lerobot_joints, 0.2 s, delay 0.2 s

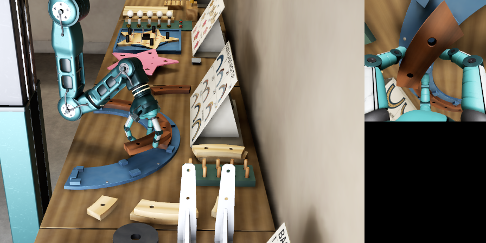R joints 16 -8 143 -19 -99 -159, 318 -106 937, 0 1 -100, -69 73 0, 64, tips 0 -47 153, 32 19 152, -32 19 151. Torso joints 715. Base. Camera 383 -1664 1788, 3 89 -45, 100 -3 2
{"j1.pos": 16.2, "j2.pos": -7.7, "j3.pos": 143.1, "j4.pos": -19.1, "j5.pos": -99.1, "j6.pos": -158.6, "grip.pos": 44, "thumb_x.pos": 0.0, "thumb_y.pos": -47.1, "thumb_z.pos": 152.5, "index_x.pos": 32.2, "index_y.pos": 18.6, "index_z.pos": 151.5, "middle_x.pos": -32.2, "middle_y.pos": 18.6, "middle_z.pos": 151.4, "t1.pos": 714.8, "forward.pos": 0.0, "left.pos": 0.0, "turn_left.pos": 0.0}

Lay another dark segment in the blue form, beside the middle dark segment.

{"j1.pos": 21.2, "j2.pos": -13.6, "j3.pos": 139.0, "j4.pos": -10.2, "j5.pos": -86.2, "j6.pos": -166.7, "grip.pos": 34, "thumb_x.pos": 0.0, "thumb_y.pos": -34.3, "thumb_z.pos": 150.7, "index_x.pos": 26.3, "index_y.pos": 15.6, "index_z.pos": 150.2, "middle_x.pos": -26.5, "middle_y.pos": 15.7, "middle_z.pos": 150.1, "t1.pos": 714.9, "forward.pos": 0.2, "left.pos": 0.0, "turn_left.pos": 0.0}
